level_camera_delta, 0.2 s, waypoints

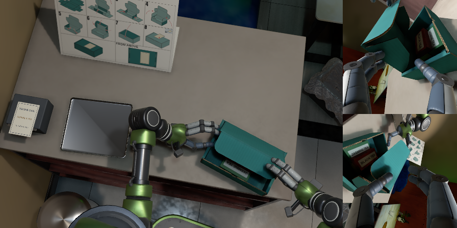R 304 1143 189, -64 35 68, -32 -93 18, 33, tips 0 -24 144, 12 26 146, -12 26 146. L 136 1240 304, 99 15 -2, -14 92 -35, 65, tips 0 42 146, 12 -40 146, -12 -40 147. Base. Camera 1365, 0 96 29, 100 0 0

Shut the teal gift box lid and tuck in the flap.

R496510493499501501507t500493502i500500500m500502500 L497506497504501495524t500523498i500499500m500500500 B500500500
